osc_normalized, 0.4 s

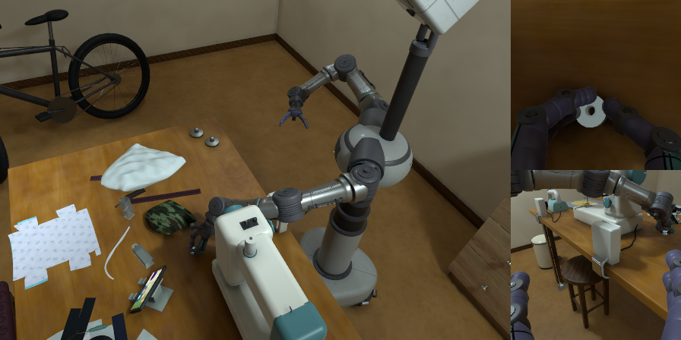R 299 -87 184, -20 98 -7, 98 20 3, 83, tips 0 -50 96, 8 49 97, -8 49 97. L 478 444 14, 35 60 -72, 75 -64 -16, 8, tips 0 10 95, 8 -5 94, -8 -15 97. Camera 123 1013 1060, 19 -67 -72, -95 -32 5

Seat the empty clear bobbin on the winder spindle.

[0.000, 0.000, 0.000, 0.000, 0.000, 0.000, -1.00, 0.000, 0.000, 0.000, 0.000, 0.000, 0.000, 0.000, 0.000, 0.000, 0.027, -0.035, 0.161, -0.008, 0.011, -0.013, 1.00, 0.000, 0.000, 0.000, 0.000, 0.000, 0.000, 0.000, 0.000, 0.000]
